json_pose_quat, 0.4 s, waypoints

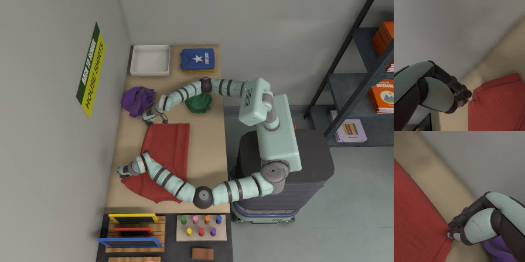R 722 -152 831, 6 0 -100, 100 0 6, 0, tips 13 31 105, 18 41 105, 4 40 104. L 793 159 866, 7 0 -100, -100 0 -7, 0, tips 12 -39 102, 20 -42 105, 3 -38 104. Base. Camera 447 676 2129, 1 -52 -86, -100 0 -1
{"right": {"position": [0.722, -0.152, 0.831], "rotation": [0.024, 0.705, 0.708, 0.022], "gripper": 0.000, "thumb": [0.013, 0.031, 0.105], "index": [0.018, 0.041, 0.105], "middle": [0.004, 0.040, 0.104]}, "left": {"position": [0.793, 0.159, 0.866], "rotation": [0.024, -0.707, 0.706, -0.024], "gripper": 0.000, "thumb": [0.012, -0.039, 0.102], "index": [0.020, -0.042, 0.105], "middle": [0.003, -0.038, 0.104]}, "base": [0.000, 0.000, 0.000]}

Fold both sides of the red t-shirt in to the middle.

{"right": {"thumb": [0.017, 0.064, 0.087], "index": [0.014, 0.018, 0.092], "middle": [0.004, 0.032, 0.099]}, "left": {"position": [0.799, 0.157, 0.857], "rotation": [0.012, -0.707, 0.707, -0.018], "gripper": 0.020, "thumb": [0.010, -0.018, 0.104], "index": [0.021, -0.061, 0.108], "middle": [0.001, -0.060, 0.108]}}
